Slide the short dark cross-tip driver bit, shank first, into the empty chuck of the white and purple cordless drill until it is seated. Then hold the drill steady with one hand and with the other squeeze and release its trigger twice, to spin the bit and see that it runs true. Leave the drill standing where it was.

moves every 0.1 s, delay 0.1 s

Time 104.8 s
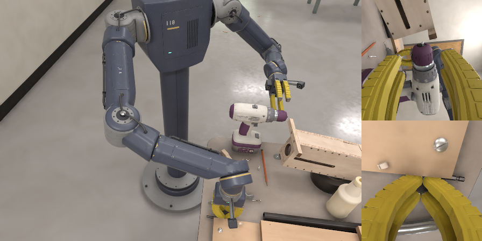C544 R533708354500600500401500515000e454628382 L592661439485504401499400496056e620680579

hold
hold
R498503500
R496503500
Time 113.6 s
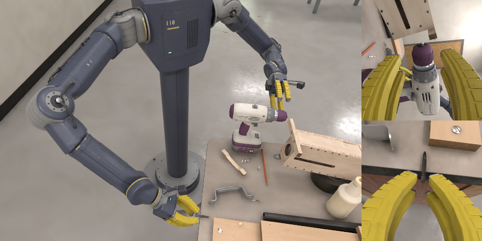C544 R507713353576564489486500401015e408613383 L592661439485504401499400496056e620680579

hold
hold
hold
hold
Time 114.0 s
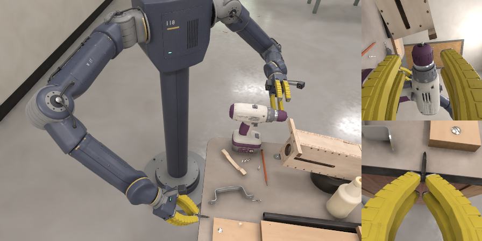C544 R507713353576564489486500401004e407612384 L592661439485504401499400496056e620680579

hold
hold
R501497500 L503500500500500500460
R501492500 L507500500500500500460e501498502
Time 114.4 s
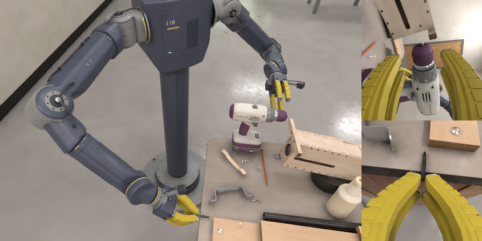C544 R507712353576564489486500401003e407612384 L592661439485504401499400496056e620680579

R502483500 L514500501500500500460e503495504
R501475500 L518499501e506491505
R503471501 L521498499500502500500e514482504
R507470503 L519496497500504500464e522473501
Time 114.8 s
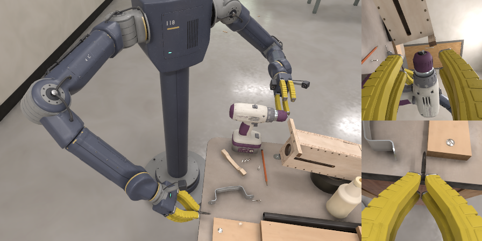C544 R507705353576564489486499401002e407607384 L598660439485504401499400496047e622678580

R515472507 L514492493500508500500e537454495
R521476511 L507489491499512500500e548434486
R521482510 L503489491499512500500
R516488508 L501492493500509500500
